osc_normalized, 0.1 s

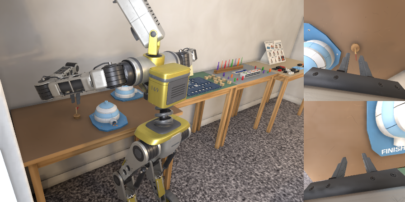R 378 -289 70, 0 0 -100, 99 -14 0, 46. L 460 220 114, 0 0 -100, 91 41 0, 28. Base. Camera -666 698 701, 64 -63 -44, -69 -73 5

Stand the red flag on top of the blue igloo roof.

[0.000, 0.000, 0.000, 0.000, 0.000, 0.000, 0.15, 0.001, 0.003, -0.036, 0.000, 0.000, 0.000, 0.49, 0.000, 0.000, 0.000]
